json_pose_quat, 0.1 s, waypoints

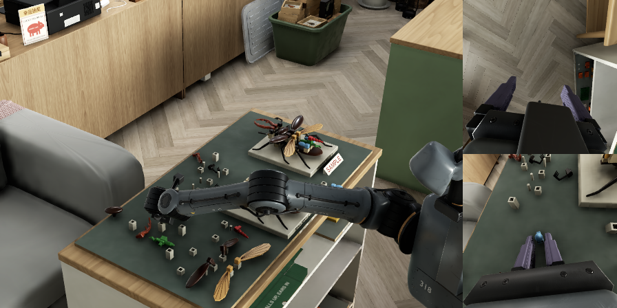R 374 -780 878, -53 -46 -71, -65 76 -1, 23. L 462 -37 707, 0 0 -100, 0 -100 0, 94. Base. Camera 1135 634 2110, -47 -70 -54, -84 55 2
{"right": {"position": [0.374, -0.780, 0.878], "rotation": [0.355, 0.318, -0.869, 0.135], "gripper": 0.023}, "left": {"position": [0.462, -0.037, 0.707], "rotation": [0.000, 1.000, 0.000, 0.000], "gripper": 0.094}, "base": [0.000, 0.000, 0.000]}

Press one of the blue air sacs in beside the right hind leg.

{"right": {"position": [0.373, -0.780, 0.878], "gripper": 0.000}, "left": {"position": [0.461, -0.037, 0.707]}, "base": [0.001, 0.000, 0.000]}
